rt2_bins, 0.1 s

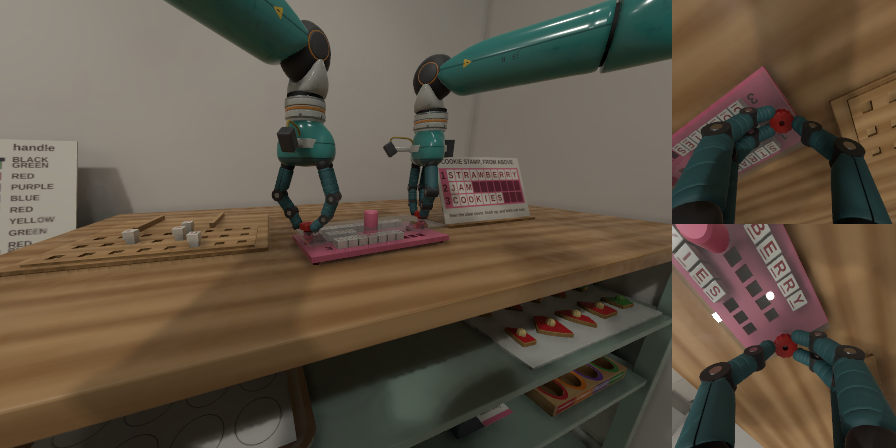R 585 -299 56, 1 0 -100, 95 -32 1, 18, tips 0 -18 145, 12 16 147, -12 17 146. L 546 -61 55, 0 2 -100, 45 89 2, 17, tips 0 17 146, 12 -18 147, -12 -17 147. Base. Head -14 14. Camera 189 -22 138, 94 -23 -24, -24 -97 0

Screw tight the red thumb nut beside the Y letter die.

0 128 128 128 128 128 84 250 128 128 128 128 128 128 128 128 128 128 128 128 128 129 85 252 128 127 127 128 129 128 128 128 128 128 128 128 128 128
